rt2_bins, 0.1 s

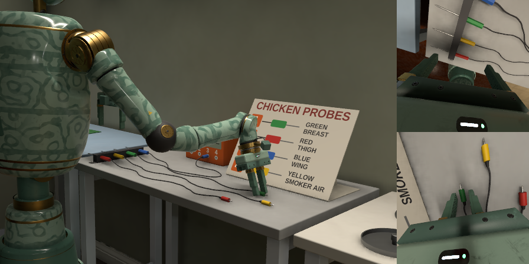R 410 -594 15, -5 -34 -94, -99 14 0, 27. L 404 79 152, 0 1 -100, 0 -100 -1, 110. Base. Camera -872 -1364 461, 77 61 -17, 62 -78 1

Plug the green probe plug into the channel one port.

0 128 128 128 128 128 128 254 128 128 128 128 128 128 0 128 128 128
